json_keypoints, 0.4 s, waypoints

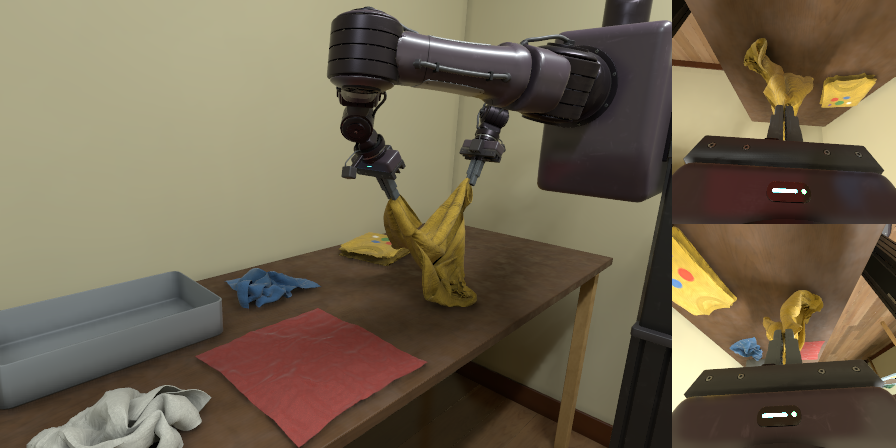R 449 -228 1085, 1 47 -88, -100 1 0, 4. L 447 133 1087, 0 -60 -80, 100 0 0, 3. Base. Camera -202 935 1271, 70 -67 -25, -69 -73 2
{"right": {"points": [448.6, -284.1, 1190.9, 461.3, -227.8, 1085.0, 437.3, -227.6, 1084.9]}, "left": {"points": [447.1, 205.2, 1182.8, 458.3, 132.6, 1087.2, 435.8, 132.7, 1087.2]}, "base": [0.0, 0.0, 0.000]}

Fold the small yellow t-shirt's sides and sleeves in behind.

{"right": {"points": [427.0, -290.2, 1247.7, 439.0, -226.2, 1146.2, 415.4, -225.9, 1146.3]}, "left": {"points": [425.2, 236.4, 1236.5, 436.7, 155.1, 1148.1, 413.2, 155.1, 1148.2]}, "base": [-0.1, 0.0, 0.000]}
